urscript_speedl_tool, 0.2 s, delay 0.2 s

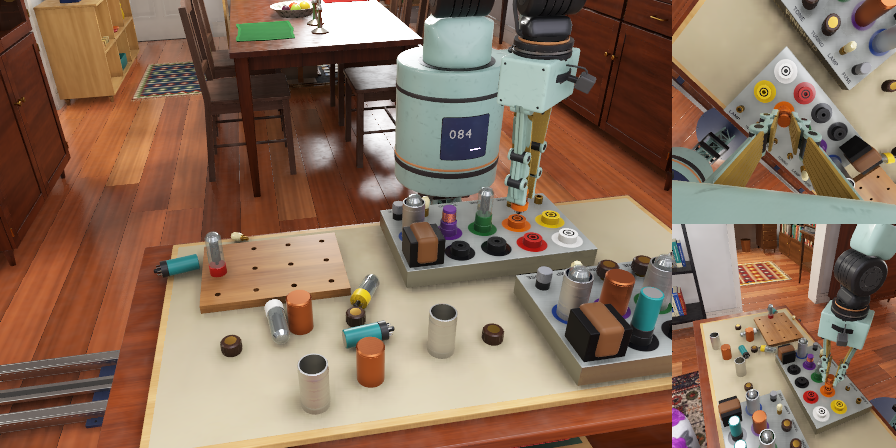R 317 487 916, 0 100 0, -66 0 -75, 22. Base. Camera 617, -2 52 86, 100 3 0

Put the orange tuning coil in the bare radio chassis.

speedl(in_tool([-0.003, -0.001, 0.030, 0.00, 0.00, -0.04]), a=5)
rq_move(236)
set_base([0.000, 0.000, 0.00])
